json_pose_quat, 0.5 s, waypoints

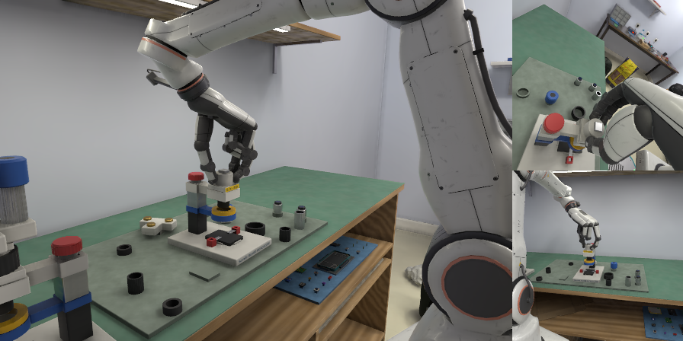R 568 71 183, 3 1 -100, 2 -100 0, 30, tips 21 41 176, 34 93 178, 8 93 178, -14 61 80, -31 59 72. Base. Camera -117 462 359, 80 -56 -21, -57 -82 1
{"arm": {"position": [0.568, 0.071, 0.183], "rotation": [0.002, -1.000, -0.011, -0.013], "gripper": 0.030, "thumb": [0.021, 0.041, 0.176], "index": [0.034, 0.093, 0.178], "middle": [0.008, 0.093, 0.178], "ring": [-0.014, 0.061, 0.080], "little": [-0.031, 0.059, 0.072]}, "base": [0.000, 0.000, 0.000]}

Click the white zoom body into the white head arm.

{"arm": {"position": [0.568, 0.071, 0.187], "rotation": [0.002, -1.000, -0.010, -0.011], "gripper": 0.016, "thumb": [0.024, 0.072, 0.166], "index": [0.032, 0.078, 0.173], "middle": [0.008, 0.077, 0.172], "ring": [-0.014, 0.061, 0.079]}}
